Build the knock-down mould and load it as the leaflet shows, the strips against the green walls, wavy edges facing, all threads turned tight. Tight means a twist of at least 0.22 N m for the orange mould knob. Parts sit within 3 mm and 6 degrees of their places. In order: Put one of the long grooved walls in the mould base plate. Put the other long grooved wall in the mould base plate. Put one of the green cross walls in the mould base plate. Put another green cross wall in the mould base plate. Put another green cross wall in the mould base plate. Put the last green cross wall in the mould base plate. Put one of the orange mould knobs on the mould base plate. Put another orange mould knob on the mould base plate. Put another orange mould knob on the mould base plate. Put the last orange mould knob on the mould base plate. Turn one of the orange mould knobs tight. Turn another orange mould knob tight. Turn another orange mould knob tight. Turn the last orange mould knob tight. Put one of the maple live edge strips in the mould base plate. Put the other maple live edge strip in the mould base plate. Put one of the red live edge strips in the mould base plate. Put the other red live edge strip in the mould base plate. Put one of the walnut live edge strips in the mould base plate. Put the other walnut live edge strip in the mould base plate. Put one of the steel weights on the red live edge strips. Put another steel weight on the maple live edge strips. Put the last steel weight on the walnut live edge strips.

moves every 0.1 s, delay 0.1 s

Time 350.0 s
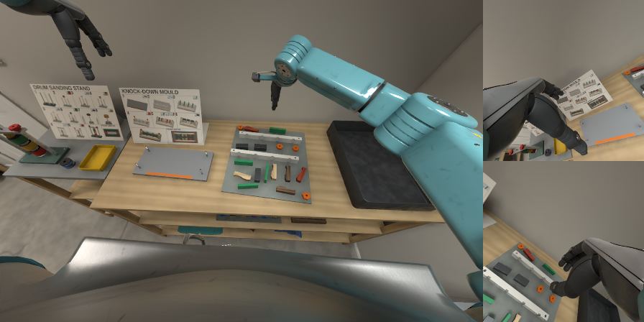C555 R533592380500600500515500599035t515522624i521572625m504572625e579549301 L419543350500600500517500402096t515512623i521394624m504394625e382539285

hold
R500502500e499504500 L500501501e501503501
R500505501e498511500 L500505501e501507502
R500510501e498518500 L500510500e502513503
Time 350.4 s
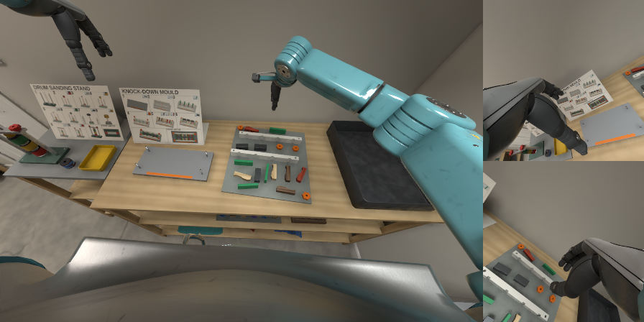C555 R533592380500600500515500599035t515522624i521572625m504572625e579549301 L419543350500600500517500402096t515512623i521394624m504394625e382539285

R500514500e498523501 L500514500e502518504
R500518500e498527501 L500518501e502522504
R500523500e498530500 L500523501e501525503
R500525500e498531500 L500525500e500525501
